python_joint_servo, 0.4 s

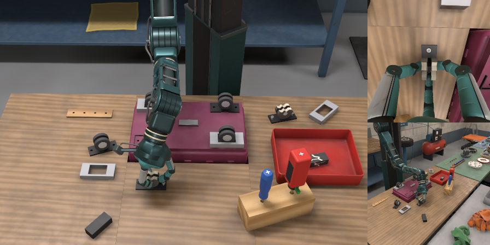R joints -61 21 74 -25 -63 -143, 354 395 35, 3 -3 -100, -88 -47 -1, 27, tips 0 -22 152, 21 12 152, -17 10 151. Torso joints 803. Base. Camera 698 1139 1096, -36 -60 -72, -85 52 -1
arm.servo_j([-1.064, 0.374, 1.297, -0.440, -1.099, -2.497])
arm.gripper.move(0.027)
arm.move_thumb(0.000, -0.022, 0.152)
arm.move_index(0.021, 0.012, 0.152)
arm.move_middle(-0.017, 0.010, 0.151)
torso.move(0.803)
base.move(0.000, 0.000, 0.000)

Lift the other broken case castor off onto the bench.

arm.servo_j([-1.063, 0.372, 1.299, -0.440, -1.097, -2.497])
arm.gripper.move(0.032)
arm.move_thumb(0.000, -0.025, 0.152)
arm.move_index(0.023, 0.013, 0.152)
arm.move_middle(-0.019, 0.012, 0.151)
